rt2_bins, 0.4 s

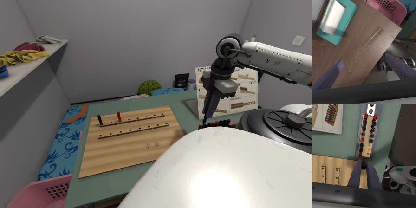R 173 -518 951, 0 0 -100, -76 65 0, 16. L 490 385 1043, 0 0 -100, 0 -100 0, 128. Base. Head -55 38. Camera 119 -70 1309, 45 -65 -62, -82 -57 0

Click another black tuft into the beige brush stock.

0 99 117 74 128 128 128 231 128 128 128 128 128 128 0 128 128 128 128 128
